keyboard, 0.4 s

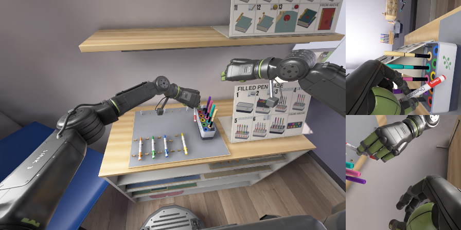R 239 271 483, 10 59 80, -99 -1 12, 8, tips 20 27 125, 21 61 126, 5 39 109, -9 34 64, -20 35 59. L 113 419 472, 41 75 52, -86 13 49, 0, tips 26 -36 124, 21 -58 124, 5 -37 69, -9 -34 64, -20 -36 59. Base. Camera 585, 0 72 70, 100 0 0

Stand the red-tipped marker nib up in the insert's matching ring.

R> x1 L> d27 r24 w25 i14 e6 l4
